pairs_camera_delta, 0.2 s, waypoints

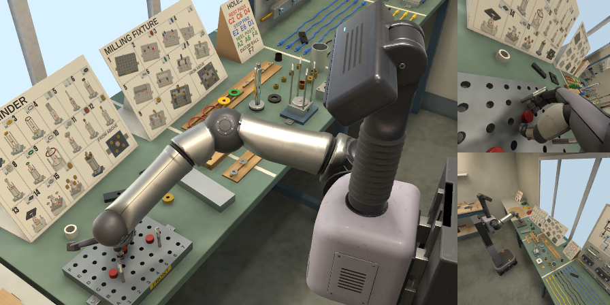R -243 218 1199, 0 76 65, -4 -65 76, 29, tips 12 19 104, 20 60 105, 5 60 105, -8 34 55. Base. Camera 1819, -1 -76 -65

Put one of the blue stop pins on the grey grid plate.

position x=+4 y=-13 z=-1 rotation rx=+0.0 ry=-0.3 rz=-0.4 grip=-1 thumb thumb_x=+0 thumb_y=+1 thumb_z=+0 index index_x=+0 index_y=+0 index_z=+0 middle middle_x=+0 middle_y=+0 middle_z=+0 ring ring_x=+0 ring_y=+0 ring_z=+0 | base forward=+0 left=+0 turn_left=+0.0
